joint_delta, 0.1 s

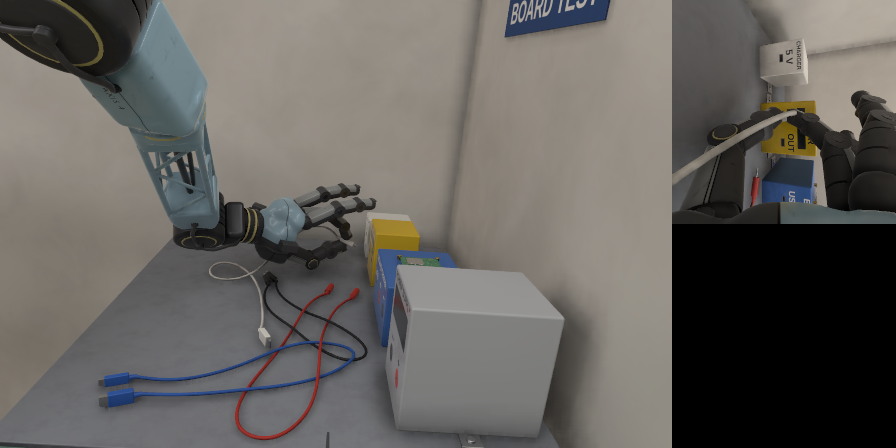R joints 36 95 50 93 -14 -62 -40, 950 15 66, 97 -5 -23, 22 -22 95, 2, tips 0 -14 176, 30 93 177, 0 12 178, -30 94 177. Torso joints 682. Camera 413 -744 378, 55 79 -29, 83 -55 7

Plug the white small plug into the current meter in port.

R500499500499501501500498t500510496i500501499m500484493r500501499
